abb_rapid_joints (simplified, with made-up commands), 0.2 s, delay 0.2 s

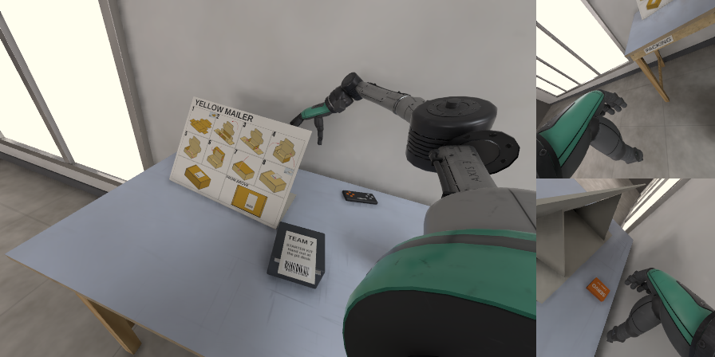R joints -44 117 39 40 143 -64 -67, 575 -626 962, 6 -14 -99, 89 45 -1, 89, tips 15 -6 125, 21 99 125, 4 99 125, -13 99 122, -28 98 106. L joints -18 34 70 123 89 -101 -41, 287 476 895, 8 -4 -100, -86 50 -8, 83, tips 14 2 124, 21 -96 125, 4 -96 125, -12 -96 121, -28 -97 106. Torso joints 177. Base. Head -40 26. Camera 162 -58 1238, 58 -58 -57, -63 -77 13
T_ROB_R: MoveAbsJ [-44.2,116.9,39.4,40.0,143.2,-63.6,-66.7], v10, fine, tool0;
T_ROB_R: g_MoveTo 89.4;
T_ROB_R: Set_thumb [15.1,-5.7,124.5];
T_ROB_R: Set_index [21.4,98.9,125.1];
T_ROB_R: Set_middle [3.8,98.6,125.1];
T_ROB_R: Set_ring [-12.7,99.5,121.8];
T_ROB_R: Set_little [-27.7,98.1,105.6];
T_ROB_L: MoveAbsJ [-17.7,33.8,70.2,123.2,89.1,-100.9,-41.5], v10, fine, tool0;
T_ROB_L: g_MoveTo 83.3;
T_ROB_L: Set_thumb [14.4,2.4,124.4];
T_ROB_L: Set_index [21.0,-95.9,125.5];
T_ROB_L: Set_middle [4.2,-95.7,125.5];
T_ROB_L: Set_ring [-12.5,-96.3,121.4];
T_ROB_L: Set_little [-27.8,-96.9,106.2];
Set_torso [177.1];
Set_base [0.0,0.0,0.0];
Set_head [-40.0,26.0];

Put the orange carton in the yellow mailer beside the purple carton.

T_ROB_R: MoveAbsJ [-37.6,110.6,46.1,47.1,131.6,-65.0,-62.1], v150, fine, tool0;
T_ROB_R: Set_thumb [15.2,-5.8,124.5];
T_ROB_R: Set_index [21.4,98.3,125.0];
T_ROB_R: Set_middle [3.8,98.7,125.1];
T_ROB_R: Set_ring [-12.7,99.6,121.7];
T_ROB_R: Set_little [-27.4,98.6,105.5];
T_ROB_L: MoveAbsJ [-14.4,32.2,73.3,124.4,90.3,-103.8,-41.8], v150, fine, tool0;
T_ROB_L: Set_thumb [14.5,2.4,124.5];
T_ROB_L: Set_index [20.9,-95.8,125.4];
T_ROB_L: Set_middle [4.2,-95.9,125.5];
T_ROB_L: Set_ring [-12.4,-96.4,121.4];
T_ROB_L: Set_little [-27.7,-96.7,106.5];
Set_torso [134.9];
Set_base [-0.1,0.2,0.0];
Set_head [-40.1,26.0];
